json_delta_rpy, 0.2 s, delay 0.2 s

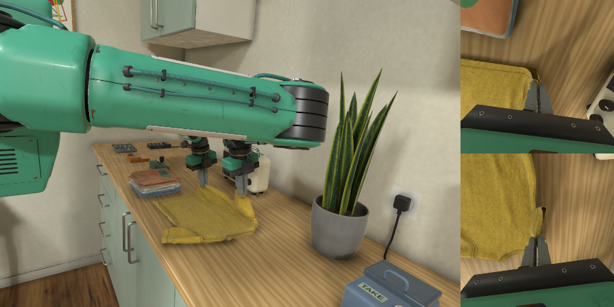R 638 2 107, 18 2 -98, 98 7 18, 4. L 622 229 55, 17 1 -99, 98 9 17, 3. Camera 135 -647 436, 55 80 -25, 83 -55 8

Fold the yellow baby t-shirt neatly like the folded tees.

{"right": {"position": {"x": -21.7, "y": -1.7, "z": -5.1}, "rotation": {"roll": 0.9, "pitch": -1.0, "yaw": -4.2}, "grip": 0.06}, "left": {"position": {"x": -7.7, "y": -0.5, "z": -1.6}, "rotation": {"roll": 0.6, "pitch": -1.1, "yaw": 0.0}, "grip": 0.00}}
